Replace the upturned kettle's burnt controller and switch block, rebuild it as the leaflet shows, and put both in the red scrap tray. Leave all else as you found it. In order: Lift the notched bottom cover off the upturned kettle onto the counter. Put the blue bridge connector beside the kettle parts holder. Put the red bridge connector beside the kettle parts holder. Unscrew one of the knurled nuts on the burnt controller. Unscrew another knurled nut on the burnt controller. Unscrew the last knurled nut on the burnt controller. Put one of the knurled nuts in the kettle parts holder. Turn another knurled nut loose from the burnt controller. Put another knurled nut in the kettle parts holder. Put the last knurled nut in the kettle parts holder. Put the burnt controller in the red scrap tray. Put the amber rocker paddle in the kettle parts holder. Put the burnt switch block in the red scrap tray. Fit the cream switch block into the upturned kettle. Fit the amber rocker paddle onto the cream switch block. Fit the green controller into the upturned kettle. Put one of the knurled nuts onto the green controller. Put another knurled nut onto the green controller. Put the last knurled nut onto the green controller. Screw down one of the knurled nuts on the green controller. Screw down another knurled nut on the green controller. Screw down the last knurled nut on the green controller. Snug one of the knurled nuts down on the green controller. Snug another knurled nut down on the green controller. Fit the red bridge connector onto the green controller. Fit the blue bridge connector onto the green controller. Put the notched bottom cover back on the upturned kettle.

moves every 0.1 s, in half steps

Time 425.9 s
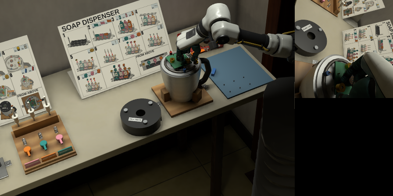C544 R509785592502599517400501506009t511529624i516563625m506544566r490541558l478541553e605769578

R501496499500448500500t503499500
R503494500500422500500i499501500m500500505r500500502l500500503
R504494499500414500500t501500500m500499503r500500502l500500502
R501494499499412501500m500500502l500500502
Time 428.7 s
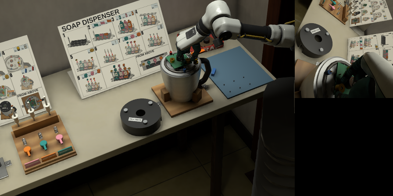C544 R509785592498598517401501483008t514530624i516562625m507544566r491540559l478539553e610760589

R503496500500412500500
R501496499499412501500
R500496500499414501500
R500496500499410501500
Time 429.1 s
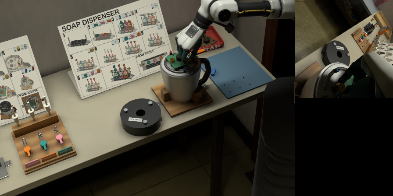C544 R509785592488598514429501430008t514530624i516562625m507543566r491540559l478539553e609743603

R500496500499406499500
R499498499499402499500t501501500i500501500m499500508r499500507l500500506
R499500501499396499500t501506499i500496499m499500507r499500506
R500502500499404499500t501511497i501491497m500500503r499501502l501500502
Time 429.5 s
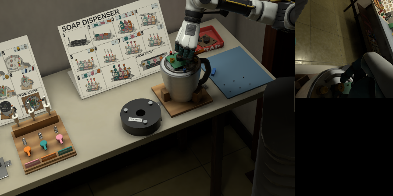C544 R509785592482598503489501401007t515531624i516563625m506543572r490540564l478539558e592751597

R500500497499444499500t501513496i501488496m500500497r500500497l501501497
R500498494501498499500r500500497l501501497
R501498496501554499500m500500497r500500497l501501498
R503498494501592499500m500500497r500500497l500500498
